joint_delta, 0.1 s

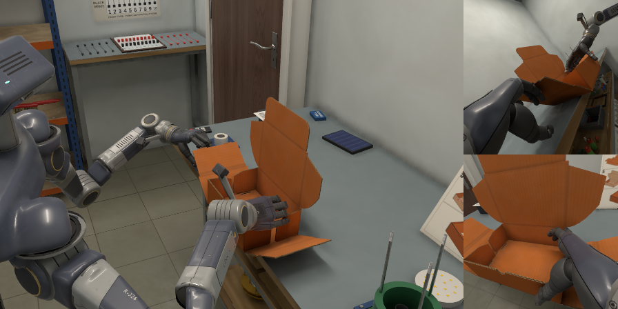R joints 56 86 -85 107 76 -39 70, 524 -67 70, 3 70 -71, 100 1 5, 96, tips -5 -1 122, 21 130 107, 4 130 108, -12 130 105, -31 125 84. L joints 59 45 -38 76 110 -81 -66, 537 262 51, 38 -66 -65, -33 56 -76, 48, tips 15 -15 125, 24 -78 126, 6 -77 125, -10 -40 66, -21 -39 60. Torso joints 372. Base. Camera 117 -898 727, 36 81 -47, 91 -40 0

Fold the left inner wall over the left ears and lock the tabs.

R499495498493507502492500t498503500i500500500m500500500r496500500l503498503 L450503513470556498471495t500495499i500504500m500503500r500499499l500500499 B500500500
